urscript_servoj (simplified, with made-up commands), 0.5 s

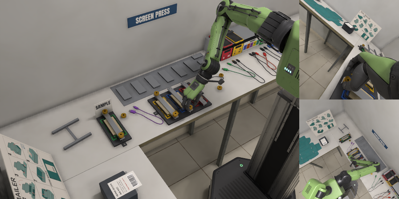R joints -53 70 125 -34 65, 285 -341 67, 0 -4 -100, 100 9 0, 34, tips 15 22 124, 23 71 125, 6 71 125, -10 40 66. Torso joints 782. Base. Camera 994 440 1128, -37 -61 -70, -86 52 -1
servoj([-0.9322, 1.2292, 2.1901, -0.5946, 1.1368])
rq_move(165)
set_thumb([0.015, 0.022, 0.124])
set_index([0.023, 0.071, 0.125])
set_middle([0.006, 0.071, 0.125])
set_ring([-0.010, 0.040, 0.066])
set_torso([0.782])
set_base([0.000, 0.000, 0.0000])

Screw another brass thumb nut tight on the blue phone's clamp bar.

servoj([-1.0152, 1.4217, 2.1002, -0.3696, 1.0941])
set_index([0.024, 0.072, 0.125])
set_middle([0.005, 0.071, 0.125])
set_ring([-0.010, 0.040, 0.065])
set_base([0.000, 0.000, 0.0002])
